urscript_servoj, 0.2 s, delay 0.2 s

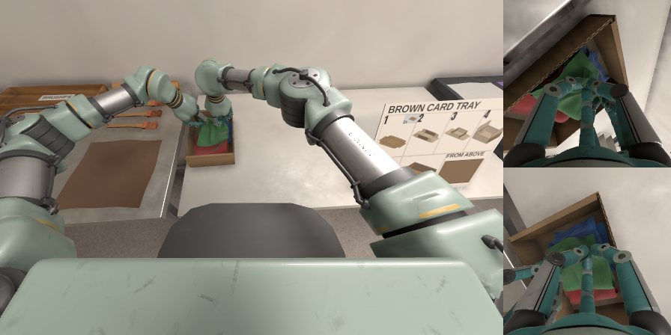R joints 90 -13 -106 46 106 -78 -137, 645 127 873, 34 6 -94, -70 -66 -29, 4, tips 0 -6 147, 10 8 148, -10 6 147. L joints 77 43 -81 87 -122 72 27, 635 205 874, 37 -30 -88, 93 10 35, 4, tips 0 7 147, 8 -8 147, -9 -6 147. Torso joints 331. Base. Head 0 57. Camera 97 2 1352, 54 0 -84, 0 -100 0
servoj([1.5691, -0.2304, -1.8418, 0.7961, 1.8579, -1.3560, -2.3906]) # right
rq_move(247) # right
set_thumb([0.000, -0.006, 0.147]) # right
set_index([0.010, 0.008, 0.148]) # right
set_middle([-0.010, 0.006, 0.147]) # right
servoj([1.3414, 0.7483, -1.4146, 1.5217, -2.1322, 1.2576, 0.4699]) # left
rq_move(249) # left
set_thumb([0.000, 0.007, 0.147]) # left
set_index([0.008, -0.008, 0.147]) # left
set_middle([-0.009, -0.006, 0.147]) # left
set_torso([0.331])
set_base([0.000, 0.000, 0.0000])
set_head([-0.0015, 0.9940])

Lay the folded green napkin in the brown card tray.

rq_move(226) # right
set_thumb([0.000, -0.018, 0.147]) # right
set_index([0.015, 0.009, 0.146]) # right
set_middle([-0.016, 0.009, 0.147]) # right
servoj([1.3403, 0.7472, -1.4147, 1.5194, -2.1323, 1.2565, 0.4695]) # left
rq_move(226) # left
set_thumb([0.000, 0.018, 0.146]) # left
set_index([0.015, -0.009, 0.146]) # left
set_middle([-0.015, -0.009, 0.146]) # left
set_base([0.000, 0.000, 0.0001])
